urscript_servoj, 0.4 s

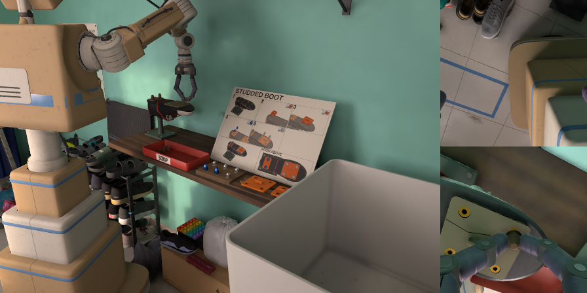R joints 124 30 -134 81 -69 31 -131, 460 -348 949, -1 0 -100, -6 -100 0, 8, tips 0 -12 145, 0 12 146. L joints 3 16 -35 120 34 -115 94, 272 218 727, 0 0 -100, 0 -100 0, 126, tips 0 75 146, 0 -74 147. Torso joints 460. Base. Camera -911 -860 1269, 91 24 -35, 25 -97 0
servoj([2.1577, 0.5315, -2.3319, 1.4064, -1.2020, 0.5390, -2.2938]) # right
rq_move(240) # right
set_thumb([0.000, -0.012, 0.145]) # right
set_index([0.000, 0.012, 0.146]) # right
servoj([0.0447, 0.2828, -0.6080, 2.0917, 0.5946, -2.0049, 1.6452]) # left
rq_move(0) # left
set_thumb([0.000, 0.075, 0.146]) # left
set_index([0.000, -0.074, 0.147]) # left
set_torso([0.460])
set_base([0.000, 0.000, 0.0000])

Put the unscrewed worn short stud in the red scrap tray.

servoj([2.2122, 0.6813, -2.1604, 1.7339, -1.3191, 0.4263, -1.4977]) # right
rq_move(255) # right
set_thumb([0.000, 0.006, 0.137]) # right
set_index([0.000, -0.015, 0.131]) # right
set_base([0.000, 0.000, 0.0001])
